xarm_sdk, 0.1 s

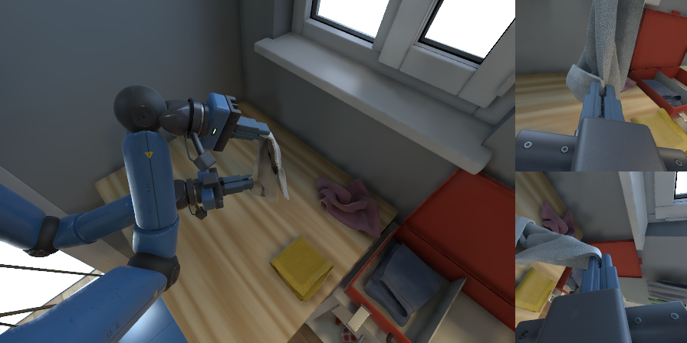R 572 -50 1119, 81 -35 -47, 43 -18 88, 3. L 543 -32 942, 90 -43 -9, -43 -90 0, 7. Base. Camera 327 -321 1472, 39 45 -80, 75 -66 -1
right.set_servo_cartesian([571.6, -50.1, 1118.8, 117.9, 0.2, 66.4])
right.set_gripper_position(30)
left.set_servo_cartesian([543.0, -32.2, 942.3, 178.1, -84.9, -23.8])
left.set_gripper_position(60)
base.move(0.0, 0.0, 0.0)

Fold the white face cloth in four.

right.set_servo_cartesian([571.6, -49.9, 1120.1, 117.6, 0.0, 66.5])
right.set_gripper_position(31)
left.set_servo_cartesian([543.4, -31.3, 941.3, 180.2, -83.8, -25.8])
left.set_gripper_position(422)
base.move(-0.2, -0.1, 0.0)
